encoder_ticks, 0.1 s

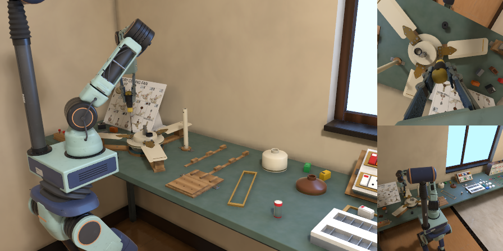R joints 24 43 83 98 -44 81 -153, 434 231 260, 0 -2 -100, -62 78 -2, 31. Torso joints 322. Base. Camera -651 -1167 689, 69 65 -31, 67 -74 -3
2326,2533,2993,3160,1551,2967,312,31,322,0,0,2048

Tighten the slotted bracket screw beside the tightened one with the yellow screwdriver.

2330,2553,3012,3167,1529,2975,213,22,322,0,0,2048
